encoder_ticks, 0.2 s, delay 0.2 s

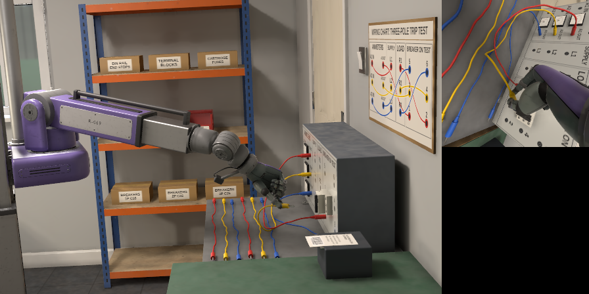R joints 43 80 129 30 -42 -117, 627 -466 912, 29 -66 -69, 76 60 -25, 0, tips 15 35 122, 16 58 121, 7 33 70, -8 29 64, -17 31 57. Torso joints 697. Base. Camera -71 -1974 1391, 32 93 -18, 94 -34 -5
2532,2957,129,2393,1567,718,0,15,35,122,16,58,121,7,33,70,-8,29,64,-17,31,57,697,0,0,2048

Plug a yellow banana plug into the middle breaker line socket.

2527,2990,179,2451,1382,506,0,17,51,116,18,44,118,7,33,70,-8,29,63,-16,31,57,697,0,0,2048
